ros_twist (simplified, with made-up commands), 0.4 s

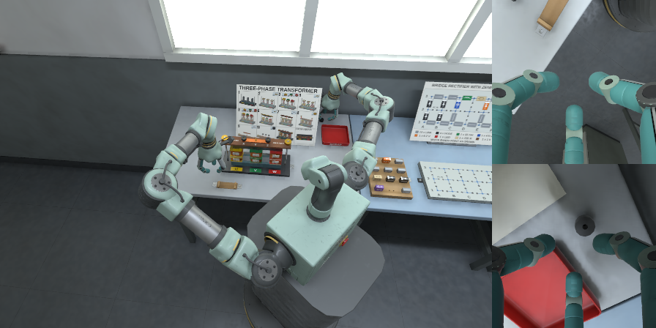R 424 -670 66, 12 -1 -99, -38 -92 -4, 41, tips 0 -29 146, 25 14 147, -25 14 147. L 472 51 250, 0 0 -100, -96 -27 0, 33, tips 0 25 147, 21 -12 147, -21 -12 146. Base. Camera -120 389 1175, 45 -39 -81, -69 -72 -3

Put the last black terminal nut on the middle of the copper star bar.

right_twist: {linear: {x: 0.027, y: -0.029, z: -0.063}, angular: {x: 0.00, y: 0.00, z: 0.00}}
right_gripper: {position: 0.041}
right_thumb: {thumb_x: 0.000, thumb_y: 0.000, thumb_z: 0.000}
right_index: {index_x: 0.000, index_y: 0.000, index_z: 0.000}
right_middle: {middle_x: 0.000, middle_y: 0.000, middle_z: 0.000}
left_twist: {linear: {x: 0.000, y: 0.000, z: 0.000}, angular: {x: 0.00, y: 0.00, z: 0.00}}
left_gripper: {position: 0.033}
left_thumb: {thumb_x: 0.000, thumb_y: 0.000, thumb_z: 0.000}
left_index: {index_x: 0.000, index_y: 0.000, index_z: 0.000}
left_middle: {middle_x: 0.000, middle_y: 0.000, middle_z: 0.000}
cmd_vel: {linear: {x: 0.000, y: 0.000}, angular: {z: 0.000}}
